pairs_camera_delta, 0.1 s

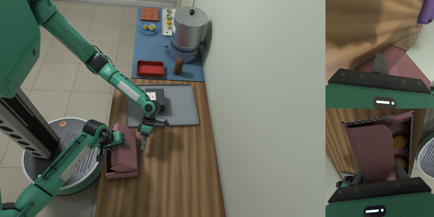R -196 182 959, 29 47 83, -95 25 19, 70. L -99 195 1047, -21 96 16, -7 15 -99, 0. Base. Camera 1043, 9 -54 -84

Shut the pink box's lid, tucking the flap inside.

R: position x=-5 y=-2 z=-4 rotation rx=+0.1 ry=+0.4 rz=-0.2 grip=-10 | L: position x=+0 y=+0 z=+0 | base forward=+0 left=+0 turn_left=+0.0
